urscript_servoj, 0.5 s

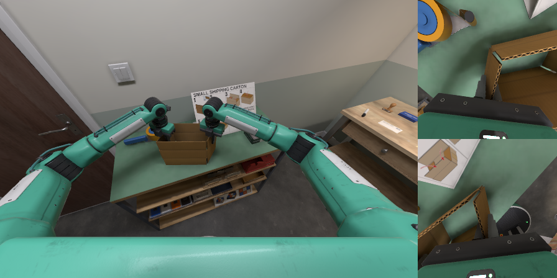R joints 66 15 -72 84 65 -98 88, 615 -15 136, 0 0 -100, -41 -91 0, 4. L joints 58 38 -60 95 66 -100 26, 614 220 136, -1 0 -100, -39 -92 1, 8. Torso joints 750. Base. Head 0 48. Camera 136 1 689, 66 0 -75, 0 -100 0
servoj([1.1441, 0.2659, -1.2516, 1.4701, 1.1371, -1.7067, 1.5329]) # right
rq_move(245) # right
servoj([1.0071, 0.6583, -1.0523, 1.6514, 1.1440, -1.7394, 0.4453]) # left
rq_move(236) # left
set_torso([0.750])
set_base([0.000, 0.000, 0.0000])
set_head([0.0000, 0.8384])

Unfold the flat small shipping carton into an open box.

servoj([1.1438, 0.2664, -1.2512, 1.4713, 1.1374, -1.7043, 1.5326]) # right
rq_move(254) # right
servoj([1.0064, 0.6673, -1.0498, 1.6482, 1.1401, -1.7302, 0.4319]) # left
rq_move(254) # left
set_base([0.000, 0.000, -0.0002])
